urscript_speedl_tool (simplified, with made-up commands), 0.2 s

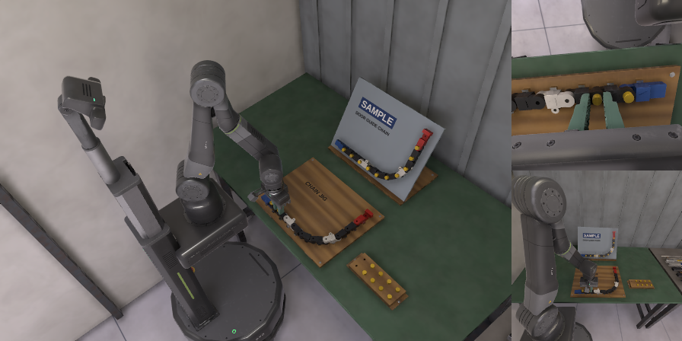R -120 1348 952, 0 100 0, -59 0 81, 18. Base. Camera 1393, -12 76 64, 99 15 0

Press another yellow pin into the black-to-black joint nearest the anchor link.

speedl(in_tool([0.000, 0.000, 0.000, 0.00, 0.00, 0.00]), a=5)
rq_move(196)
set_base([0.000, 0.000, 0.00])
